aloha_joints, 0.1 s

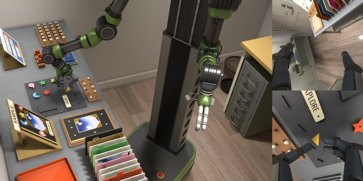R joints 42 17 52 5 -113 7, 364 -463 29, -4 4 -100, 65 -76 -6, 25, tips 0 -21 130, 12 20 131, -12 20 131. L joints 26 -19 138 0 -110 -1, 404 372 321, 69 32 -65, -59 -27 -76, 126, tips 0 75 145, 12 -74 147, -12 -74 147. Torso joints 821. Base. Camera 1414 688 1434, -62 -40 -68, -60 80 8
[0.450, -0.323, 2.412, 0.007, -1.923, -0.013, 1.00, 0.000, 0.075, 0.145, 0.012, -0.074, 0.147, -0.012, -0.074, 0.147, 0.732, 0.299, 0.916, 0.092, -1.964, 0.130, 0.19, 0.000, -0.021, 0.130, 0.012, 0.020, 0.131, -0.012, 0.020, 0.131, 0.821, 0.000, 0.000, 0.000]

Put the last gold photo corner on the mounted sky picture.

[0.449, -0.322, 2.411, 0.006, -1.923, -0.012, 1.00, 0.000, 0.075, 0.145, 0.012, -0.074, 0.147, -0.012, -0.074, 0.147, 0.766, 0.287, 0.916, 0.170, -1.946, 0.230, 0.19, 0.000, -0.022, 0.129, 0.012, 0.020, 0.131, -0.012, 0.020, 0.131, 0.821, 0.000, 0.000, 0.000]
